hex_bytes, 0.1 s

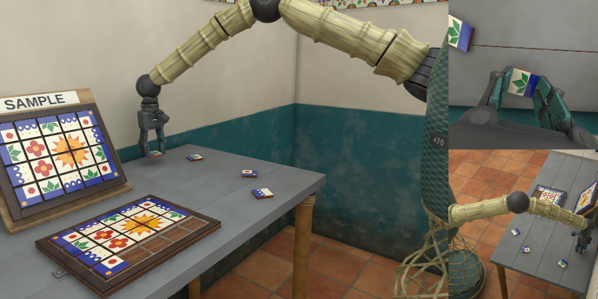R -265 356 1218, 0 100 1, -80 0 -60, 49. Base. Camera 410, 0 28 96, 100 1 0

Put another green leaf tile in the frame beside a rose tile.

90D8B67BA7FF7E870EA12800800800
